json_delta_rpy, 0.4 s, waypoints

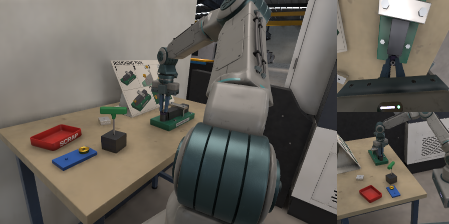R 553 -295 87, 1 0 -100, -87 -50 -1, 12. Base. Camera -47 198 338, 71 -62 -32, -63 -77 8

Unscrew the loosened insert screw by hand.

{"arm": {"position": {"x": -0.4, "y": 0.4, "z": 1.1}, "rotation": {"roll": 0.0, "pitch": 0.0, "yaw": -27.1}, "grip": 0.24}}
